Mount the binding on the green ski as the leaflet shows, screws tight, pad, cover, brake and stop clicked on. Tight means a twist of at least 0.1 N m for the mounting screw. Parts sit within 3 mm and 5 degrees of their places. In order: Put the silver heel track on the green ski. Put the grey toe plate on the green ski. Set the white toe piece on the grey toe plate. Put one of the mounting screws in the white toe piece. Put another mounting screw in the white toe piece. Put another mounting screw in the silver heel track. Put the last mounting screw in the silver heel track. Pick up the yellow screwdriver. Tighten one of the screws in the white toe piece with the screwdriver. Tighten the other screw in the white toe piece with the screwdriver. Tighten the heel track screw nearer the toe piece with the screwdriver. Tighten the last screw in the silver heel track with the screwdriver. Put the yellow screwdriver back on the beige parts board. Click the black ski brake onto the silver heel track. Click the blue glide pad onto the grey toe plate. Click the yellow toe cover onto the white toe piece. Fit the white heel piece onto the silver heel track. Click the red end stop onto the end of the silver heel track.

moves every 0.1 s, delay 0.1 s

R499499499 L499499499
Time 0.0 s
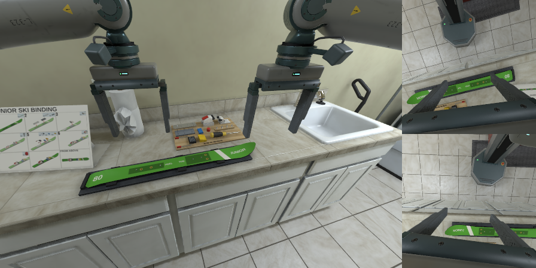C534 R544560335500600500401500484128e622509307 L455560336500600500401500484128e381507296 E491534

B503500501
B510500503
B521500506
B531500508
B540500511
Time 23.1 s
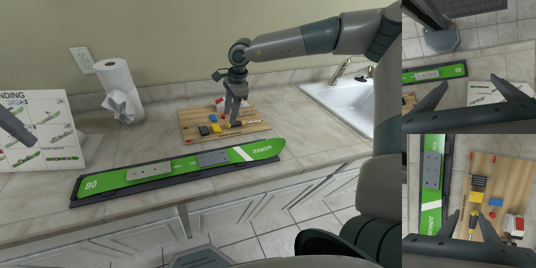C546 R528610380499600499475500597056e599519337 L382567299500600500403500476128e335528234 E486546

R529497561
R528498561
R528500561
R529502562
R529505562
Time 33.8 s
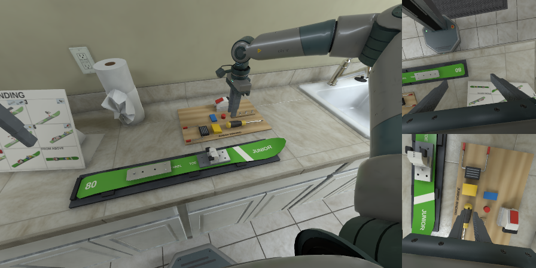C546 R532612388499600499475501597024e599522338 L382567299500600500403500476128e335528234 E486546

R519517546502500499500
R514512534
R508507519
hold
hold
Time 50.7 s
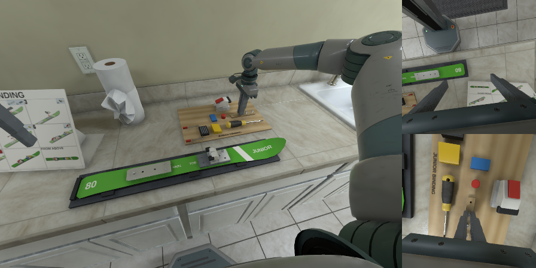C546 R547626406500600500475500597010e599535342 L382567299500600500403500476128e335528234 E486546

R500495499
R500486499
R497475492e500486497
R492468478e506479492
R486468462e511476488
R482475448e514479487
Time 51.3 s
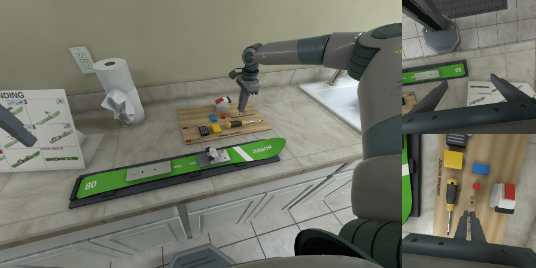C546 R546619403500600501475499597010e600531340 L382567299500600500403500476128e335528234 E486546

R478482440e513481487
R477487436
R476490435
R475491434
R475492434
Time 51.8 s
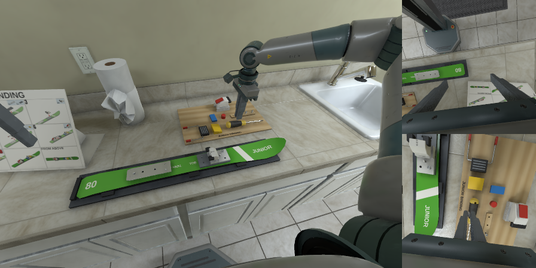C546 R538613382500600501475499597010e606523335 L382567299500600500403500476128e335528234 E486546

R475493434e498487496
R475494434e494485498
R475495434e490485500
R475496434e486486502
R475498434e482487505
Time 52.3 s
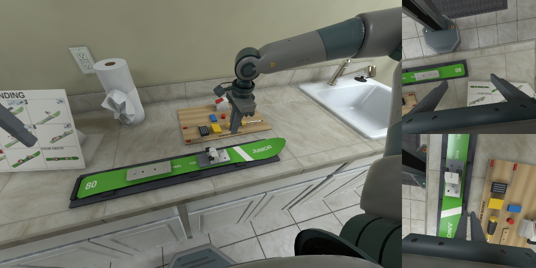C546 R527610353500600502475499597010e606517333 L382567299500600500403500476128e335528235 E486546

R478504441e479489507
R483513452e478498511
R489520468e482505512
R494522482
R498517493
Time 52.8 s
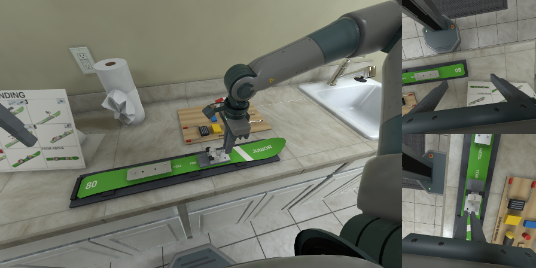C546 R520614334500600501475499597010e599514335 L382567299500600500403500476128e335528235 E486546

R500510497
R501504499
hold
hold
hold
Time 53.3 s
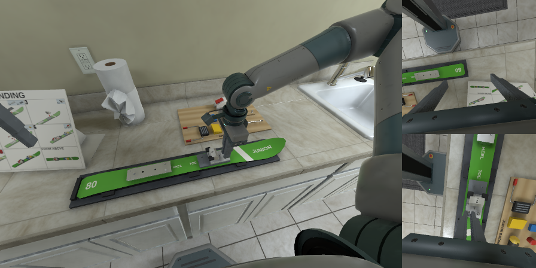C546 R519618332500600500475500597010e597516337 L382567299500600500403500476128e335528235 E486546

hold
hold
R501499500
hold
R501500500
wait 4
R501501499
R501504499
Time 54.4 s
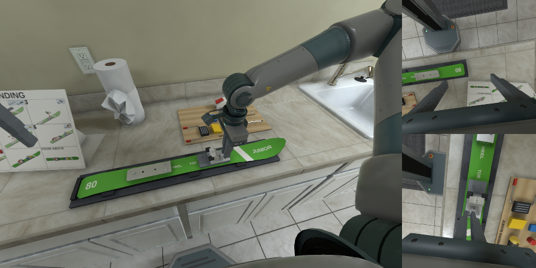C546 R519618333500600500475500597010e597516337 L382567299500600500403500476128e335528235 E486546

R501506499
R501507499500499500500
R500507499
R500507499
R500507499
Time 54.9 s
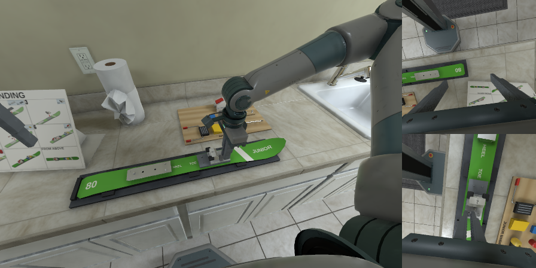C546 R519621333500600500474500597010e596518338 L382567299500600500403500476128e335528235 E486546

R501507499
R501505499
hold
hold
R501500499500500500510
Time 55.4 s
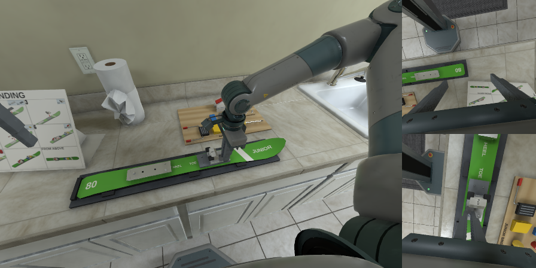C546 R519623333500600500474500597010e596520339 L382567299500600500403500476128e335528235 E486546

hold
hold
hold
R501498499
R502491500
R503481503
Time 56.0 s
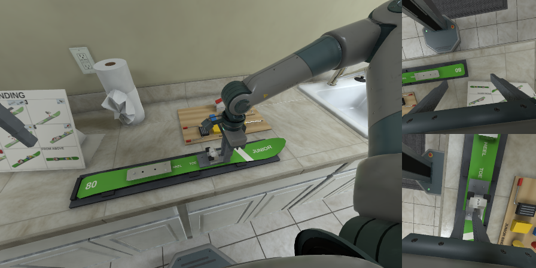C546 R519623333500600500474500597020e596520339 L382567299500600500403500476128e335528235 E486546

R510476518e515489488
R518475536e523493485
R527482552e528501485
R532488561e526508488
R534495564e521512492
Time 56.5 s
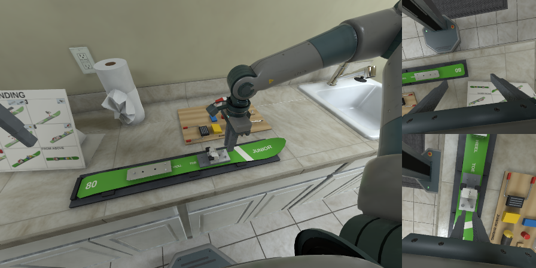C546 R523615342500600500474500597020e603517335 L382567299500600500403500476128e335528235 E486546

R534498565500500500504e515513496
R534501565e510514499
R533502565e505513502
R534503565
R534504565
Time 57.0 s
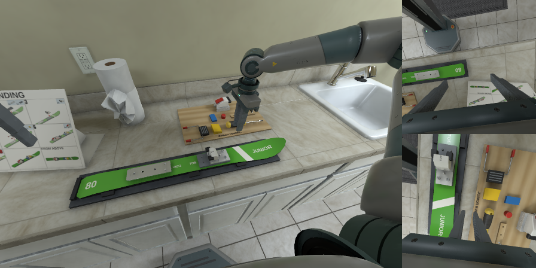C546 R536614368500600499474501597024e609522332 L382567299500600500403500476128e335528235 E486546

R533505565
R533506565
R531506562
R529505558e481513515
R523505546
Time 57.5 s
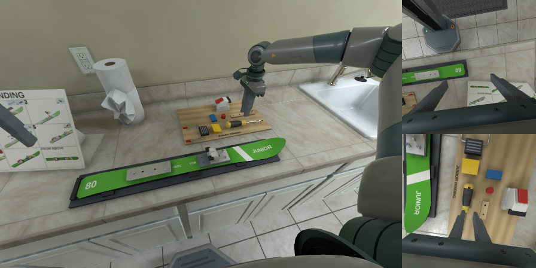C546 R549616395500600499474501597024e607528336 L382567299500600500403500476128e335528234 E486546

R517503534
R510502519
hold
hold
hold
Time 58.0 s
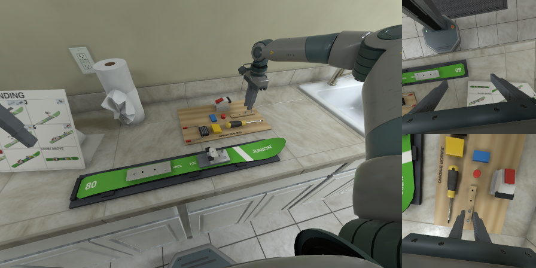C546 R556618409500600499474501597024e602532339 L382567299500600500403500476128e335528234 E486546

hold
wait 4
R500504499
R500510498
R500517498500501500500
R500520498
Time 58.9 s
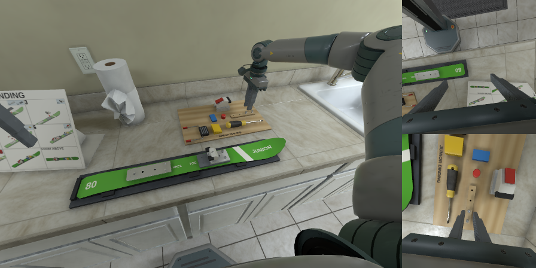C546 R556619409500600500474500597024e602532340 L382567299500600500403500476128e335528234 E486546

R500519499
R500515499
hold
hold
hold
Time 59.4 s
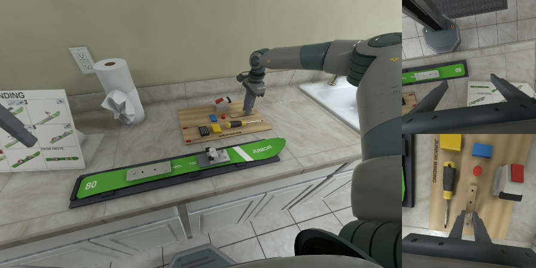C546 R556626409500600500475500597024e602536340 L382567299500600500403500476128e335528234 E486546

R501500499501500500476
hold
hold
hold
R500498499
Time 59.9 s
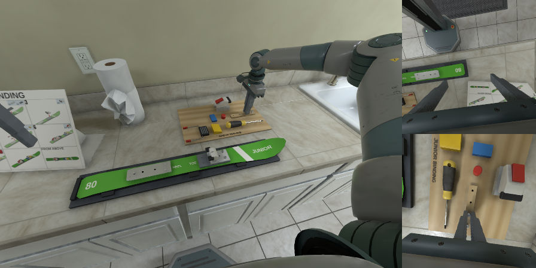C546 R556627409500600500475500597010e602536340 L382567299500600500403500476128e335528234 E486546

R500489499
R498477497
R489464490
R478458479e497475495
R464462467e494473496
R454471459e490475498
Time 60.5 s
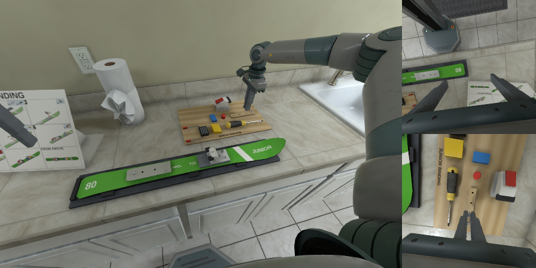C546 R553618406500600501475499597010e603531339 L382567299500600500403500476128e334528234 E486546

R448481454499500500500e487480501
R446488452e484484503
R445492451e480485505
R444494450e476486506
R444495450e473486507
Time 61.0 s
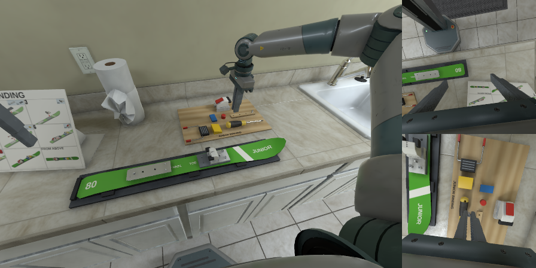C546 R533609389501600501475499597010e599521338 L382567299500600500403500476128e335528234 E486546

R444496451e469487508
R445498451e465487509
R445499451e461489510
R445500451e458488509
R445500451e454489509
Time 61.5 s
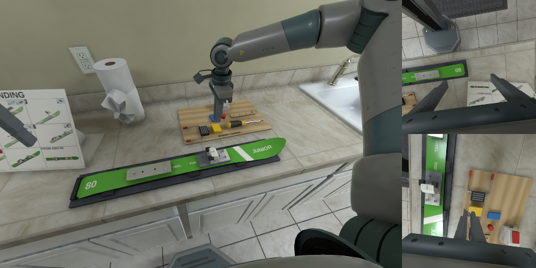C546 R510608369501600501475499597010e587515341 L382567299500600500403500476128e335528234 E486546

R445501451e450490508
R445501451e447491507
R445502451e444492505
R445503451e442493503
R445504451e440495501
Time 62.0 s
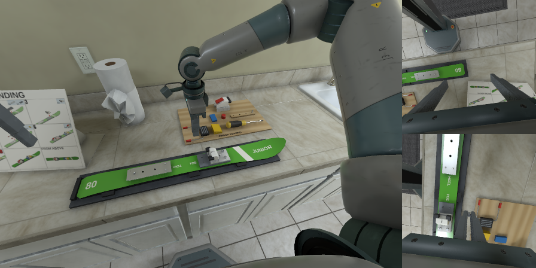C546 R488609350501600501475500597010e566510343 L382567299500600500403500476128e335528235 E486546

R445505451e438497499
R446506451e436500497
R446507452e436500494
R450509455
R456511460
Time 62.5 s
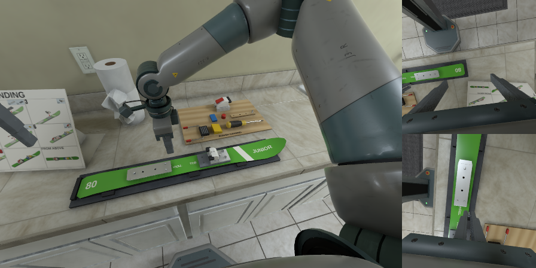C546 R465611330501600501475500597010e541508342 L383567299500600500403500476128e335528235 E486546

R471514472
R485516485
R496512494
hold
hold
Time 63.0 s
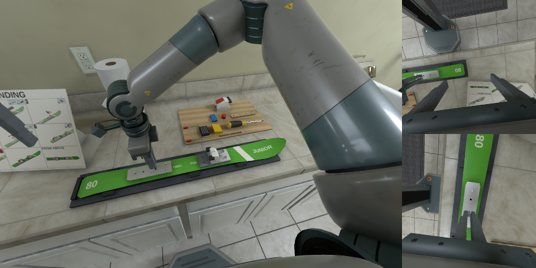C546 R454617320500600500475500597010e526510341 L383567299500600500403500476128e336528235 E486546

hold
hold
R501501500
R501503500
R502505500
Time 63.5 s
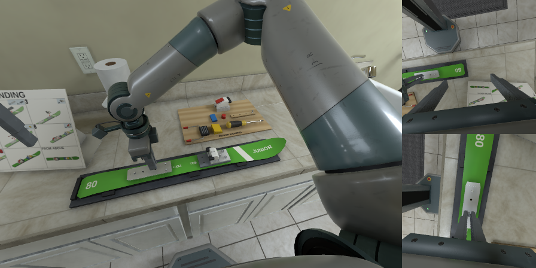C546 R453618319500600500475500597010e526511341 L383567299500600500403500476128e335528235 E486546

R502506500500499500500
R502507500
R501507500
R501507499
R501507499
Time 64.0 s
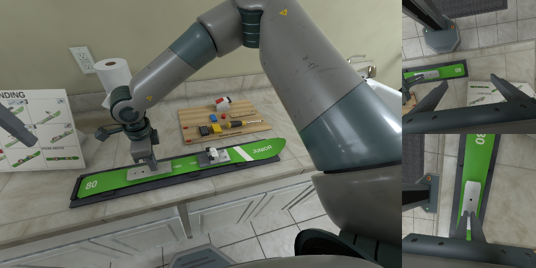C546 R454620320500600500474500597010e525512341 L383567299500600500403500476128e335528235 E486546

R502506499
R502504499
hold
hold
hold
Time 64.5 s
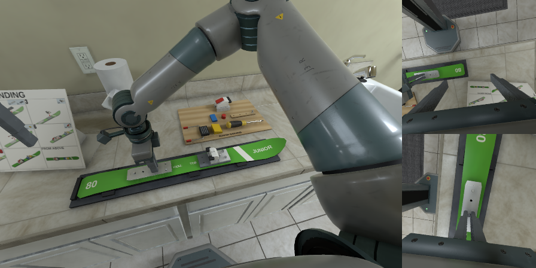C546 R454623320500600500474500597010e525514342 L383567299500600500403500476128e335528235 E486546

hold
R502500500500500500510
hold
hold
R501499499
R501493499
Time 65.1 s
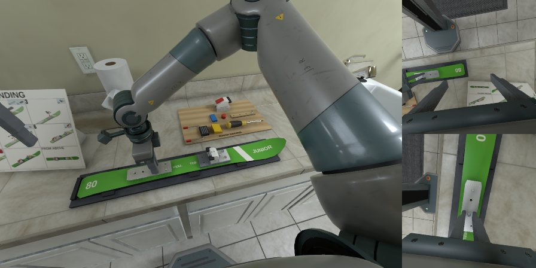C546 R454623320500600500474500597020e525514342 L383567299500600500403500476128e335528235 E486546

R502484500
R511475508
R526470520e535484501
R542473532e552487505
R553479540e560492506
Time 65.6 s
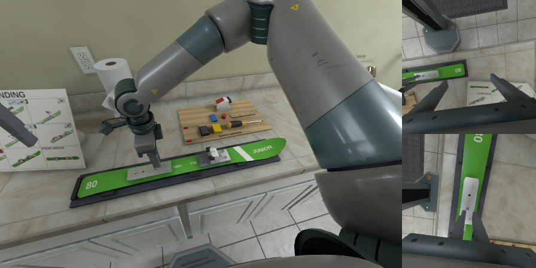C546 R456617322500600500474500597020e530510342 L383567299500600500403500476128e336528235 E486546

R557487544
R558492545
R558496545
R558498545e560509501
R559499545e557510499
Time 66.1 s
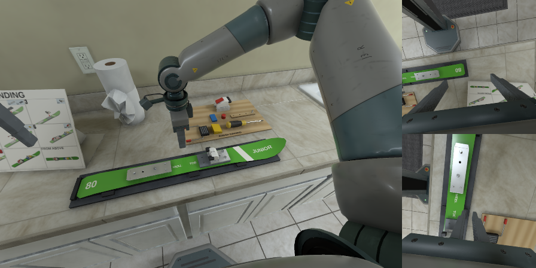C546 R480611342500600500474500597020e556509344 L383567299500600500403500476128e335528235 E486546

R559500545e555512497
R559500545e552513495
R559502545e549514494
R558503545500501500505e545514493
R558503546
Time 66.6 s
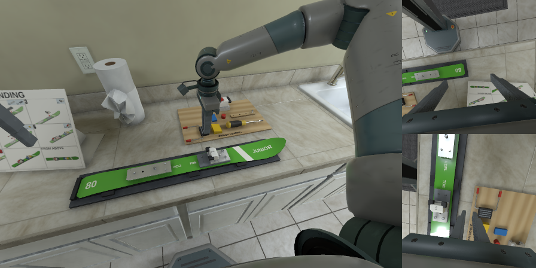C546 R503611360500600500474500597020e579514343 L382567299500600500403500476128e335528234 E486546

R559504545
R559504545501500499500
R559504545
R558504545e525514493
R558505545e522515494
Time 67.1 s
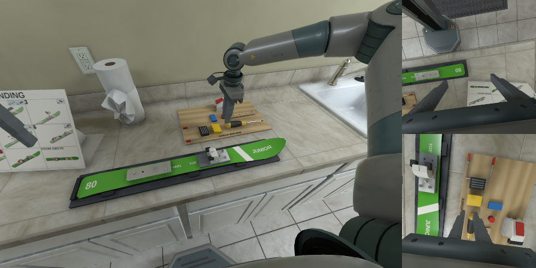C546 R526613379500600500475500597025e596521339 L382567299500600500403500476128e335528234 E486546

R558505545e518514495
R558505546e515516497
R558505546e510515499
R556506544
R553506541
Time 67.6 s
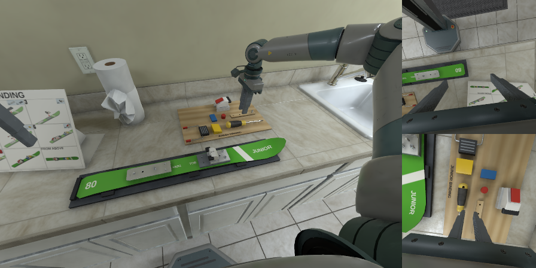C546 R549616399500600500475500597025e604526337 L382567299500600500403500476128e335528234 E486546

R545505535
R534503526
R521502516
R510500507
hold
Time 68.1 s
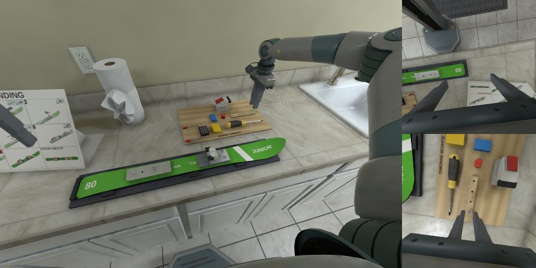C546 R564618411500600500475500597025e605532338 L382567299500600500403500476128e335528234 E486546

hold
hold
R501505499
R501510499
R501518499
R501520499
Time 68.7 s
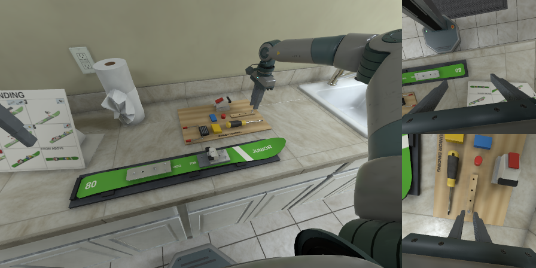C546 R565620411500600500475500597025e605533338 L382567299500600500403500476128e335528234 E486546

R501519499
R500515499
R500508499
hold
hold
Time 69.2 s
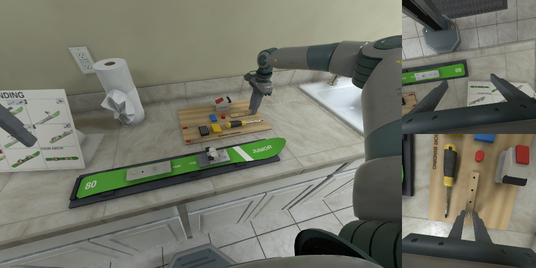C546 R565626411500600500475500597025e605536339 L382567299500600500403500476128e335528234 E486546

hold
R501499499500500501475
hold
hold
R500499498500500500500
R500494498
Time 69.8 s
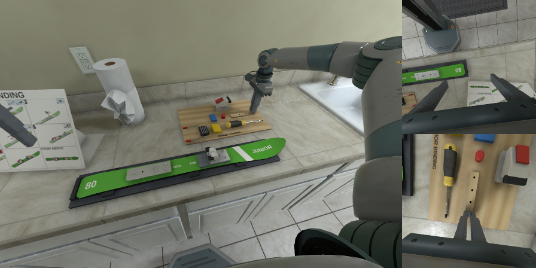C546 R565626411500600500475500597010e605537339 L382567299500600500403500476128e335528234 E486546

R500484498
R494472494e497484498
R484461487
R471460477
R458467467
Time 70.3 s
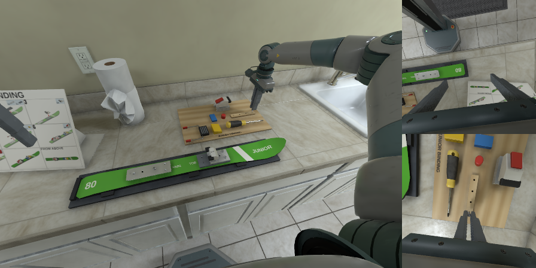C546 R563620410500600500475500597010e605532337 L382567299500600500403500476128e335528234 E486546

R450477460
R446485457e488483502
R444490456e485483503
R444492456e481483505
R444494455e477485507
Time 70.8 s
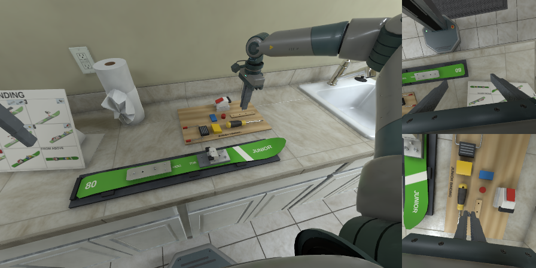C546 R544610395500600501475499597010e604524336 L382567299500600500403500476128e335528234 E486546

R444495456e474486508
R443496456
R444497456
R444498455
R444499455e460488510
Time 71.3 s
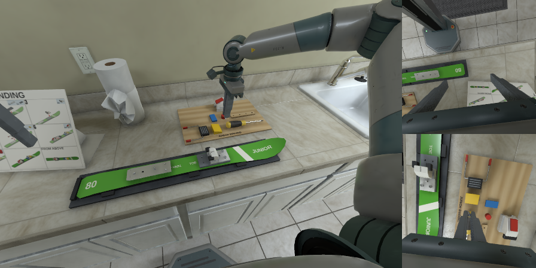C546 R521608378500600501475499597010e594517339 L382567299500600500403500476128e335528234 E486546

R444499455
R444500456
R444500456
R444501456e448490507
R444501456
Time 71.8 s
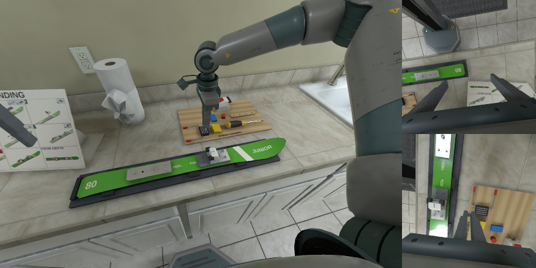C546 R498608360500600500475500597010e577512343 L382567299500600500403500476128e335528235 E486546

R445502456
R445502455
R445503455e439496500
R444503456e437497497
R444504456e436498494
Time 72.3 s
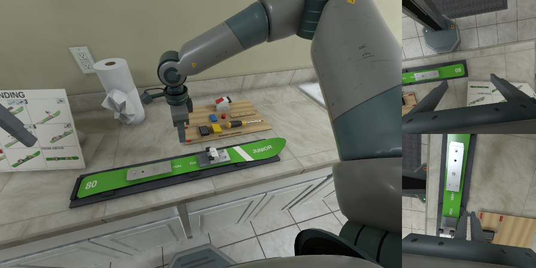C546 R475609342501600500475500597010e554508344 L383567299500600500403500476128e335528235 E486546

R444505456e436501492
R445506456e437503489
R448507458
R453509462
R464512470
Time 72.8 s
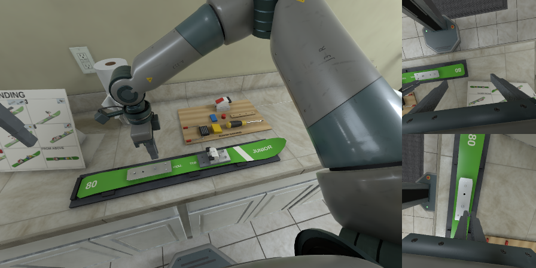C546 R453612325501600500475500597010e528508340 L383567299500600500403500476128e335528235 E486546

R479515482
R491514491
hold
hold
hold
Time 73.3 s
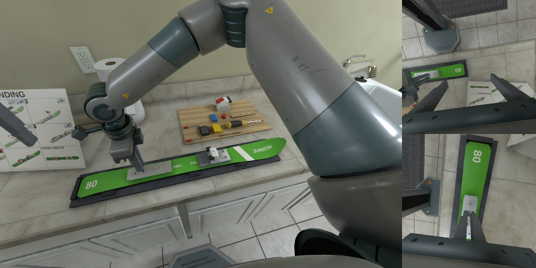C546 R443617317500600500475500597010e517511337 L383567299500600500403500476128e336528235 E486546

hold
R501500500
R501502500
R502504500
R502506499
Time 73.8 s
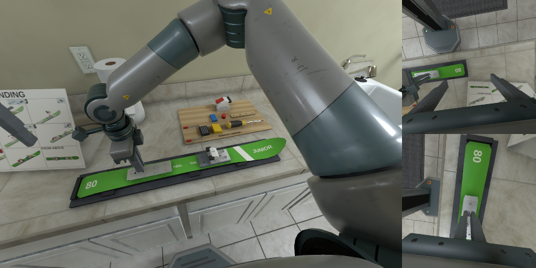C546 R443617317500600500475500597010e517511338 L383567299500600500403500476128e335528235 E486546

R502506499
R502507499
R502507500
R502507500
R501507499
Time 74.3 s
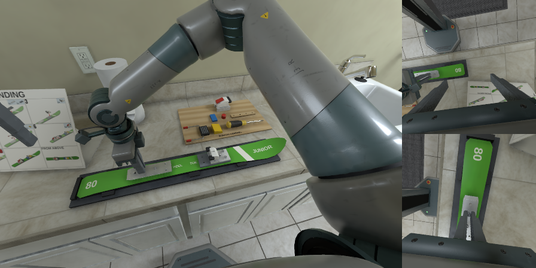C546 R443620317500600500475500597010e516513338 L383567299500600500403500476128e335528235 E486546

R501505499
R501503499
hold
hold
R501500499500500500510
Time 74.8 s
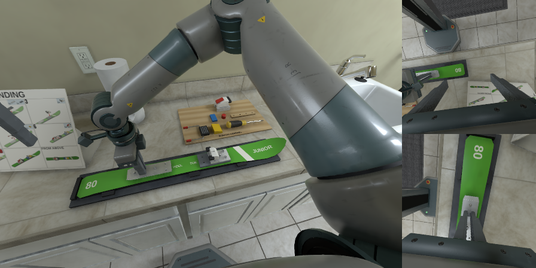C546 R443622317500600500475500597010e515514338 L383567299500600500403500476128e335528235 E486546

hold
hold
hold
R502495500
R502485500
R506472503
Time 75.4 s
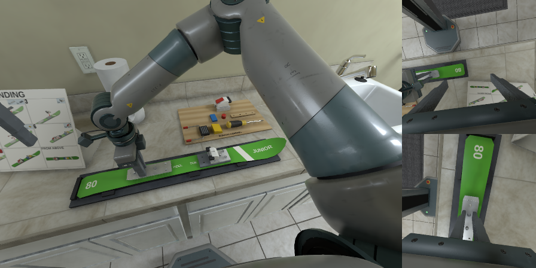C546 R443623317500600500475500597020e515514338 L383567299500600500403500476128e335528235 E486546

R516459509e524476498
R530454518
R544459528
R554469534
R560481539
